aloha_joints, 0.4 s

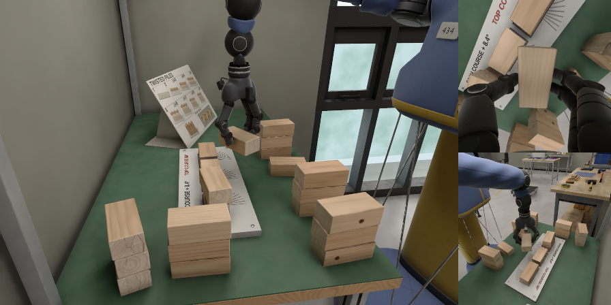R joints 109 41 -118 116 -71 7 -39, 677 -218 158, -1 -1 -100, -93 -38 1, 55, tips 0 -39 176, 15 39 178, -15 39 178. Torso joints 644. Base. Camera 961 539 486, -29 -86 -43, -95 32 0
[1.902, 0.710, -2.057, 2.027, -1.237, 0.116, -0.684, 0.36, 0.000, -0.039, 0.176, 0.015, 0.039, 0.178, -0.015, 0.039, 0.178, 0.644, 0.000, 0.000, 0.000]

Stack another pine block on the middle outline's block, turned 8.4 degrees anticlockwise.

[1.894, 0.666, -2.039, 1.877, -1.257, 0.160, -0.494, 0.26, 0.000, -0.025, 0.173, 0.015, 0.028, 0.176, -0.015, 0.028, 0.176, 0.645, 0.000, 0.000, 0.000]
